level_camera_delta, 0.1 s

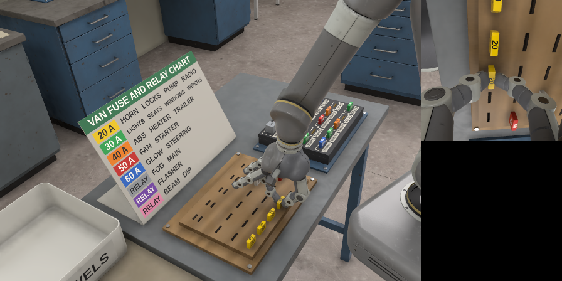R 113 771 797, -9 99 6, -82 -10 57, 3, tips 0 -14 175, 30 119 162, 0 11 177, -30 121 160. Camera 799, -5 58 81, 100 9 0

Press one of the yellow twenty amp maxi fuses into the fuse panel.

R500497500500500500497t500533480i500493506m500453465r500492506
